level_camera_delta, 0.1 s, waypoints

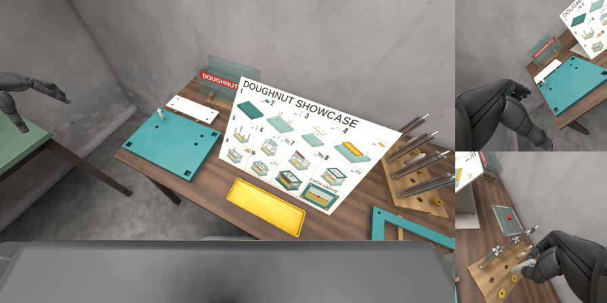R 626 324 154, 0 100 1, -9 -1 100, 4, tips 12 26 104, 13 48 105, 6 37 54, -8 34 49, -18 34 45. L -410 279 273, 0 100 0, -43 0 -91, 81, tips 13 10 103, 18 -89 104, 3 -90 105, -11 -90 102, -24 -88 86. Base. Head 0 58. Camera 576, 0 85 52, 100 0 0

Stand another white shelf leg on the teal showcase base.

R450450550500504500496t500507498i501495498m500501500r500501499l500501499 L499500500500499500500 B500500500 E499498
